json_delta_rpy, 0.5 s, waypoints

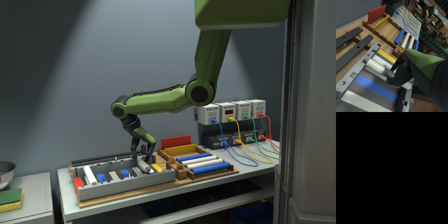R 380 -345 72, 16 12 -98, -79 -58 -21, 10, tips 15 28 124, 15 63 126, 6 45 63, -10 43 55. Base. Camera 66 615 437, 21 -96 -18, -98 -20 -3

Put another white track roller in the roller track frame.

{"arm": {"position": {"x": 0.3, "y": 0.6, "z": -14.8}, "rotation": {"roll": 0.3, "pitch": -0.3, "yaw": -0.1}, "grip": 0.00, "thumb": {"thumb_x": 1.3, "thumb_y": 16.1, "thumb_z": -4.3}, "index": {"index_x": 2.2, "index_y": -15.0, "index_z": -4.9}, "middle": {"middle_x": 0.0, "middle_y": 0.1, "middle_z": 0.1}, "ring": {"ring_x": 0.0, "ring_y": -0.8, "ring_z": 0.5}}, "base": {"forward": -0.3, "left": 0.0, "turn_left": 0.0}}
